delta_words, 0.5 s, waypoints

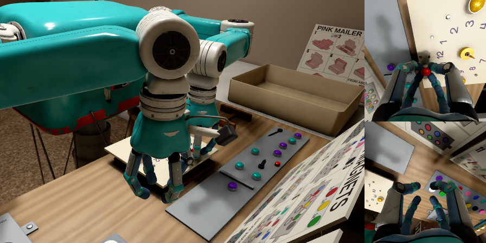R -18 284 337, -1 100 0, -84 -1 -54, 31, tips 0 -22 123, 22 0 123, 0 22 123, -22 0 123. L 54 353 552, 0 100 0, -100 0 6, 18, tips 0 17 123, 15 0 122, 0 -15 122, -16 0 122. Base. Camera 419, 3 46 89, 100 -6 0

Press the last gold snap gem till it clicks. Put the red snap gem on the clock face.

R right 0 open 1t500500500i499500500m500500500r500500500 L left 23 down 3 near 9 tipaway 0 close 14t500495498i493500497m500506497r507500497 B500500500
